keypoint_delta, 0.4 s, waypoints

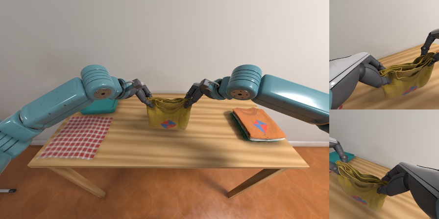R 91 313 371, -50 87 2, 1 -2 100, 2, tips 15 37 126, 21 53 126, 6 54 127. L -57 313 373, 50 86 2, 0 2 -100, 2, tips 15 -37 125, 21 -53 126, 6 -54 126. Base. Head 0 43. Camera 530, 0 68 73, 100 0 0

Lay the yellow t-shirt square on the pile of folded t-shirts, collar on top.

R501471515499499489499501480t505544476i497473485m499484491 L500472514500498491500501482t506459477i498526485m499516491 B500500500
